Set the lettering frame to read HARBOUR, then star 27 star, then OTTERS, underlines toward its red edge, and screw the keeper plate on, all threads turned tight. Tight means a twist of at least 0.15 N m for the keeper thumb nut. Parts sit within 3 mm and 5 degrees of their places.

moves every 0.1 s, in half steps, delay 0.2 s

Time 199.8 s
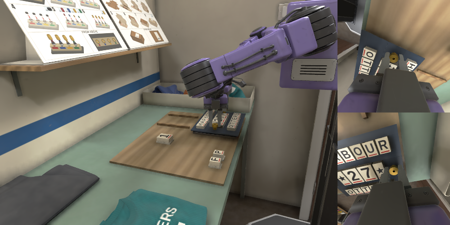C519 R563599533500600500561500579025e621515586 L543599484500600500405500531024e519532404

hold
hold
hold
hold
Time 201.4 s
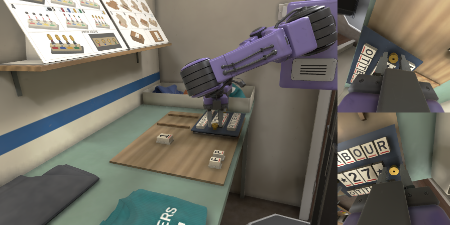C519 R563600533500600500529500596035e622516586 L543600484500600500402500480034e519531405

R500500500500354500500 L500498500500340500500
R500500500500354500500e502506499 L500500500500340500500e497492503
R500500500500354500500 L500500500500338500500e497492503
R500500500500356500500 L502500499500338500500
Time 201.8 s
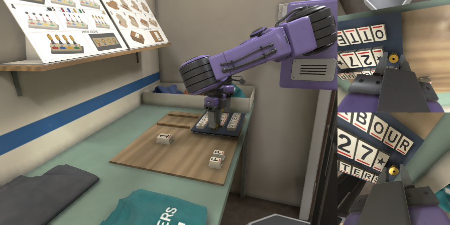C519 R563600533500600500452500588035e622516586 L543600484500600500452500412034e518529405

R500500500500356500500e502504499 L502500499500338500500e497490503
R500500500500356500500 L500500500500340500500
R500500500500356500500e502506499 L500500500500340500500e497492503
R500500500500354500500 L500500500500340500500
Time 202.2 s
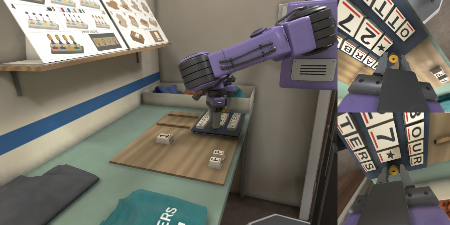C519 R563600533500600500404500527035e622517586 L543600484500600500538500407034e517527406

R500500500500354500500e502506499 L500500500500338500500e497492503
R500498500500356500500 L500498500500338500500
R502500499500356500500e504506500 L502500499500338500500e497490503
R500500500501356502500 L500500500500340500500e497490503
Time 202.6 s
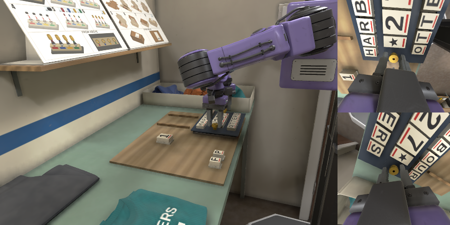C519 R563600533501600500413500450035e622517586 L543600484500600500595500470034e517525406

R500500500498356501500 L500500500499340498500
R500500500498354501500 L500500500500340500500e497488503
R500500500500354500500 L500500500500338500500e497488503
R500500500500354500500 L500500500500338500500e498492501
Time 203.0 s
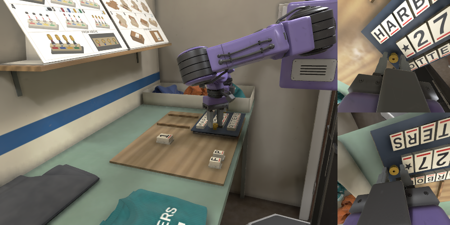C519 R563600533500600500474500403035e623518586 L543600484500600500584500554034e516523407

R499500498500356500500 L500500500500338500500
R500498500500356500500e504506500 L500500500500340500500e497486503
R500500500500364500500 L500500500500348500500
R500500500500400500500 L500498500500388500500e498492501
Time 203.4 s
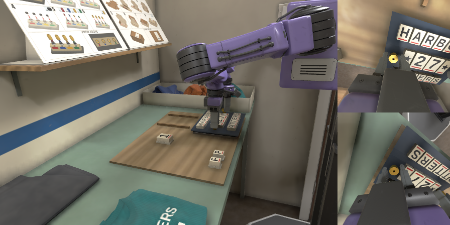C519 R563600533500600500551500414035e623518586 L543600484500600500511501599034e516521408

R500500500498442501500 L500498500500434500500
hold
hold
R500500500500498500500
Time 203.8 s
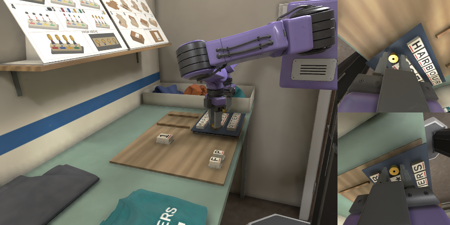C519 R563600533500600500582500443035e623519586 L543600484500600500463501593034e516520409

hold
R500500500500500500480 L500500500500500500481
hold
L500500500
hold
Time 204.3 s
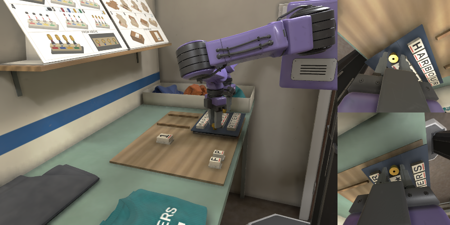C519 R563600533500600500583500444024e623519586 L543600484500600499462501593024e516520409

R500500500500506500500 L500500500500508500500
R500500500500544500500 L500500500500550500500
R500500500500586500500e500500500 L500500500500598500500e502512493
R500500500502620499500 L500500500500634500500
R500500500502634499500e500500500 L500500500500650500500e503520490
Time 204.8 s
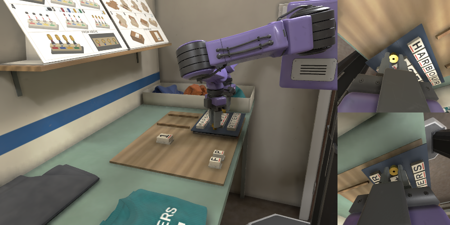C519 R563600533500600499576500435024e623518586 L543600484500600500474500597024e516520409

R500500500502640499500 L500500500500656500500
R500500500500642500500e500500500 L500500500500660500500e503516492
R500500500500644500500 L500500500500662500500
R500500500500644500500e500498500 L500500500500662500500e503514492
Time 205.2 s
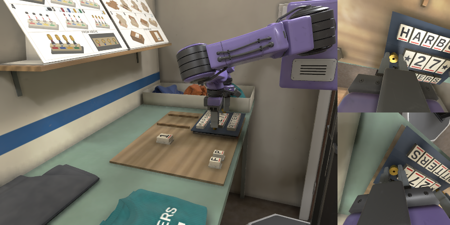C519 R563600533500600500514500401024e623518586 L543600484500600500552500585024e516522408

R500500500502644499500 L500500500500660500500
R500500500502644499500e497498499 L500500500500660500500e504518494
R500500500500644500500 L500500500500660500500
R500500500500644500500e498500501 L500500500500662500500e504516494
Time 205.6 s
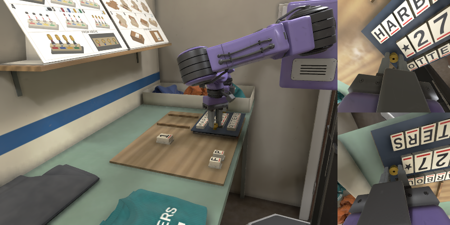C519 R563600533500600500440500420024e623517586 L543600484500600500599500514024e517524407

R500500500502644499500 L500500500500662500500e505516496
R500500500502644499500 L500500500500662500500
R500500500500644500500e497498499 L500500500500660500500e505514496
R500500500500644500500 L500500500500660500500
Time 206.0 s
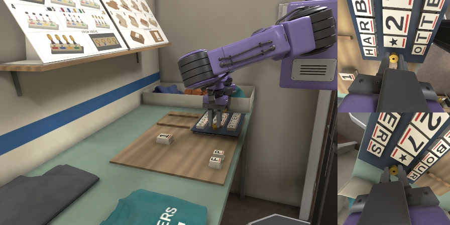C519 R563600533500600500401500486024e622517586 L543600484500600500574500433024e517527406

R500500500499644498500e500500500 L500500500500660500500e506516498
R500500500499644498500 L502500499500662500500
R500500500500644500500e500498500 L502500499500662500500e505516496
R500500500500644500500 L502500499498662501500
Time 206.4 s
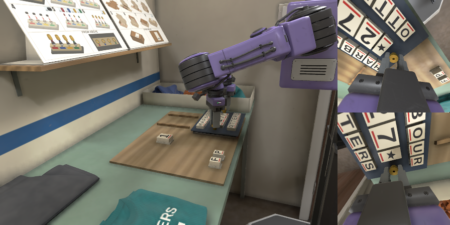C519 R563600533500600500420500560024e622517586 L543600484500600500496500400024e518528405

R500500500500644500500e500498500 L502500499498660501500e504514500
R500500500500644500500 L502500499500660500500
R500500500500644500500e500498500 L500500500500660500500e505514496
R500500500500644500500 L500500500500662500500
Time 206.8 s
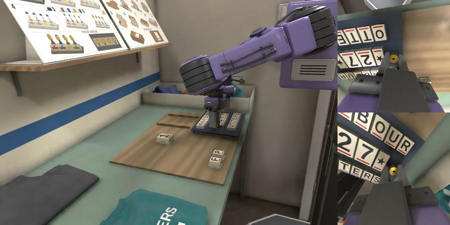C519 R563600533500600500486500599024e622516586 L543600484500600500420500440024e518530405

R500500500500644500500e500498500 L500500500500662500500e505514496
R500500500500636500500 L500500500500654500500
R500500500500600500500 L500500500500612500500e505512496
R500500500500558500500 L500500500500564500500
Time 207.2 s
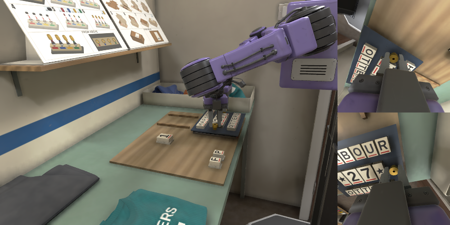C519 R563600533500600500560500580024e621515586 L543600484500600500403500523024e519532405

hold
hold
hold
hold
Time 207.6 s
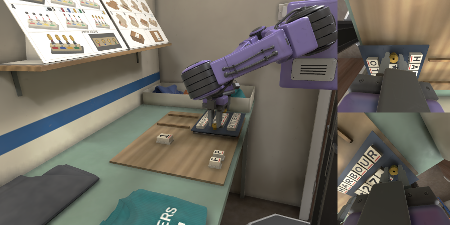C519 R563600533500600500584500555024e621515586 L543600484500600500418500557024e519533404

R500500500500500500510 L500500500500500500510
hold
hold
hold
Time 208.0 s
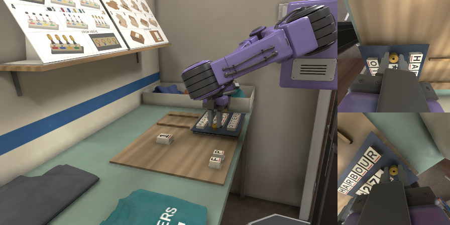C519 R563600533500600500584500555034e621515586 L543600484500600500418500558034e519533404

R500498500500494500500 L500500500500492500500
R500498500500458500500e502506499 L500500500500452500500
R500500500500414500500 L500500500500404500500
R502500499500380500500 L500500500500368500500e496492501
R500500500498364501500 L500500500500350500500
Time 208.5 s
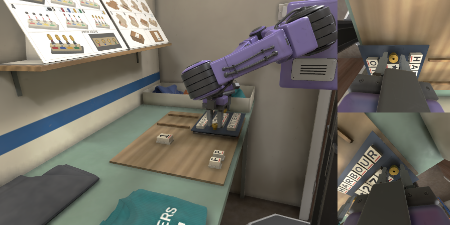C519 R563600533500600500577500563034e621515586 L543600484500600500412500547034e519532405

R500500500500360500500e504506500 L499500498500342500500e496490501
R500500500500358500500 L499500498500340500500e498494501
R500500500500358500500 L502500499500340500500
R500500500500356500500e502504499 L500500500500340500500e497492503
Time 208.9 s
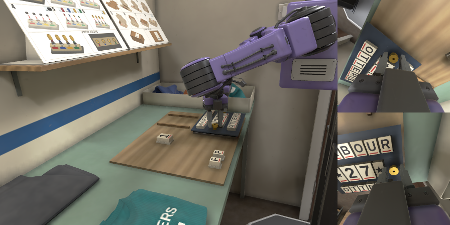C519 R563600533500600500516500599034e622516586 L543600484500600500405500469034e518530405

R500500500500356500500 L500500500500340500500e498492505
R500500500500356500500 L500500500500338500500
R500500500500356500500e502504499 L500498500500338500500e498490505
R500500500500356500500 L500498500500338500500
